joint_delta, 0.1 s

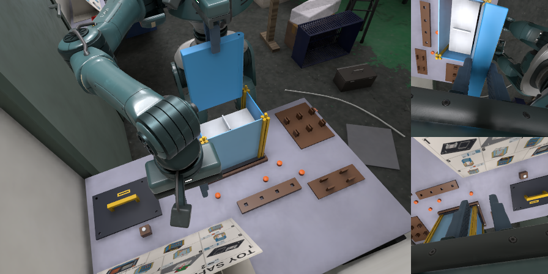R joints 95 31 -85 54 -91 99 26, 605 -275 331, 0 0 -100, -6 -100 0, 32. L joints 118 -3 -86 93 118 -91 7, 302 -106 418, 0 0 -100, -100 0 0, 25. Torso joints 472. Base. Camera 797 -276 768, -57 13 -81, 35 93 -10

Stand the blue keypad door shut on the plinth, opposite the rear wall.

L479499482520478522511475 B500500500
